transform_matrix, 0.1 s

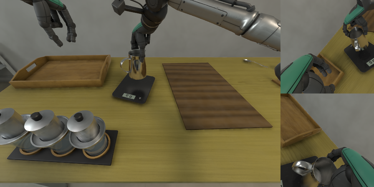R 687 8 332, 1 4 -100, 94 34 2, 64, tips 15 8 125, 24 88 125, 6 85 125, -10 43 56, -22 42 51. L 599 235 419, 0 0 -100, -94 34 -1, 27, tips 15 -25 125, 23 -68 126, 6 -67 126, -10 -40 66, -22 -39 59. Base. Head 0 24. Camera 238 0 528, 73 0 -69, 0 -100 0
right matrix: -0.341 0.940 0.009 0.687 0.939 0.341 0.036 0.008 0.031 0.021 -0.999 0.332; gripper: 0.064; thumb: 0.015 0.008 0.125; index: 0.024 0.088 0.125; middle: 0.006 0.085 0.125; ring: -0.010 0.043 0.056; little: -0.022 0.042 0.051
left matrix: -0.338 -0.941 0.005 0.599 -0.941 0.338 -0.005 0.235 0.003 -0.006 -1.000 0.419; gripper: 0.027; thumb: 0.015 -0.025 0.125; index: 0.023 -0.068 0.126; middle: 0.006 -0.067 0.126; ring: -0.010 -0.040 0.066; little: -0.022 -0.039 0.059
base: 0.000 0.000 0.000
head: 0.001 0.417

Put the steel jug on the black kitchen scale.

right matrix: -0.343 0.939 0.017 0.691 0.939 0.343 0.042 0.018 0.033 0.031 -0.999 0.306; gripper: 0.049; thumb: 0.017 0.037 0.121; index: 0.021 0.070 0.124; middle: 0.006 0.073 0.123; little: -0.021 0.041 0.052
left matrix: -0.339 -0.941 0.005 0.599 -0.941 0.339 -0.005 0.235 0.003 -0.007 -1.000 0.420; index: 0.023 -0.069 0.126; ring: -0.010 -0.040 0.065; little: -0.021 -0.039 0.059
